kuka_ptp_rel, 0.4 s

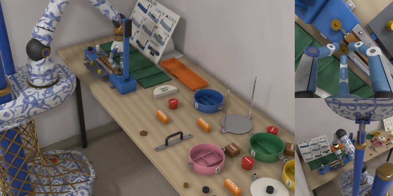R joints -22 35 -23 109 6 46 -109, 473 -16 73, -12 -16 -98, -28 95 -12, 23, tips 0 -19 146, 17 9 147, -17 9 146. Torso joints 529. Base. Camera -400 -1761 1245, 42 70 -58, 86 -52 0

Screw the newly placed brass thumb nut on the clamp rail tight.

PTP_REL {A1 -1.06, A2 0.32, A3 -1.49, A4 -0.28, A5 1.46, A6 0.56, A7 2.40}
GRIP(14.7)
SET_thumb({thumb_x 0.0, thumb_y 4.1, thumb_z 0.0})
SET_index({index_x -3.8, index_y -2.1, index_z 0.4})
SET_middle({middle_x 3.3, middle_y -1.8, middle_z 0.0})
